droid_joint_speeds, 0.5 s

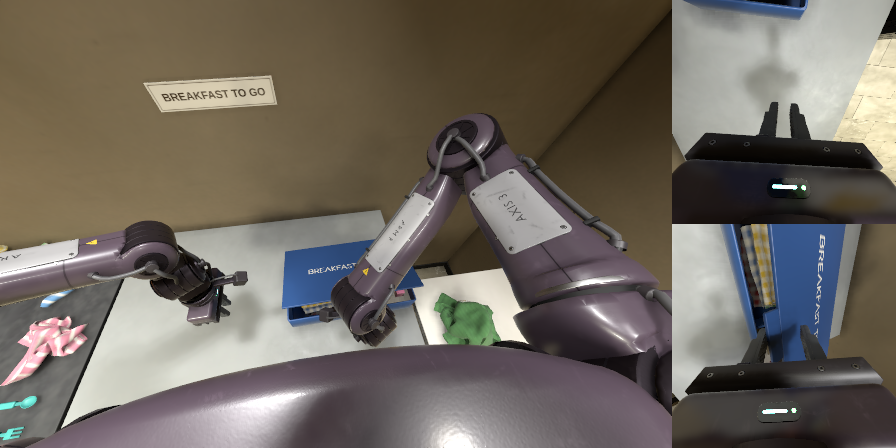R joints 91 6 -136 128 -68 -54 122, 323 -89 183, 52 2 -86, 86 3 52, 46. L joints 97 64 -124 128 -66 -14 62, 329 249 215, 0 0 -100, -100 -2 0, 17. Torso joints 908. Base. Head -8 54. Camera 127 -9 809, 58 -8 -81, -14 -99 0

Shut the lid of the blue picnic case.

[-0.15, -0.08, -0.08, -0.11, -0.01, -0.13, 0.06, 0.58, 0.00, 0.00, 0.00, 0.00, 0.00, 0.00, 0.00, 0.85, 0.002, 0.000, 0.000, 0.000, 0.00, 0.00]
